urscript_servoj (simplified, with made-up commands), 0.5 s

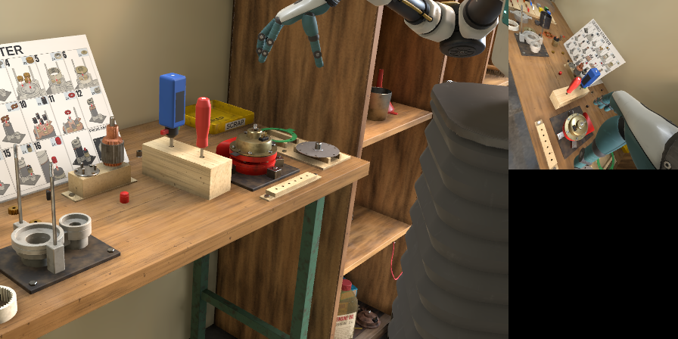R joints -2 57 139 41 -85 39, 394 -320 270, 0 0 -100, 100 0 0, 96, tips 15 -12 123, 21 106 124, 4 106 125, -13 107 122, -28 104 102. Torso joints 452. Base. Camera 351 975 557, 7 -92 -38, -99 -11 7
servoj([-0.0380, 0.9961, 2.4270, 0.7140, -1.4761, 0.6886])
rq_move(0)
set_thumb([0.015, -0.012, 0.123])
set_index([0.021, 0.106, 0.124])
set_middle([0.004, 0.106, 0.125])
set_ring([-0.013, 0.107, 0.122])
set_little([-0.028, 0.104, 0.102])
set_torso([0.452])
set_base([0.000, 0.000, 0.0000])

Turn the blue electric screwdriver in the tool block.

servoj([-0.0379, 0.9974, 2.4270, 0.7147, -1.4751, 0.6895])
rq_move(65)
set_index([0.016, 0.106, 0.124])
set_middle([0.006, 0.044, 0.075])
set_ring([-0.010, 0.040, 0.071])
set_little([-0.021, 0.036, 0.067])
set_base([0.000, 0.000, 0.0003])
